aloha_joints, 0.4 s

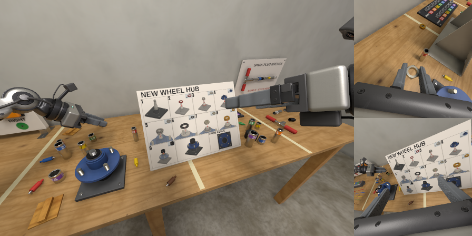R joints 71 57 -31 140 -97 73 50, 375 -105 1163, 61 63 -48, 60 -76 -25, 110. L joints 112 89 -110 103 -66 49 -33, 478 375 999, 58 -45 -68, -62 -79 -1, 27. Torso joints 378. Base. Camera 128 13 1272, 83 12 -54, 14 -99 0
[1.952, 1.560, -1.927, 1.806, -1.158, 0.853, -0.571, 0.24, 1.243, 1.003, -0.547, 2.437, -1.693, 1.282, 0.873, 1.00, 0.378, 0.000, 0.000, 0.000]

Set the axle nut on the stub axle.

[1.994, 1.766, -1.792, 2.057, -1.099, 1.077, -0.618, 0.15, 1.244, 1.003, -0.547, 2.438, -1.694, 1.283, 0.874, 1.00, 0.378, 0.000, 0.000, 0.000]
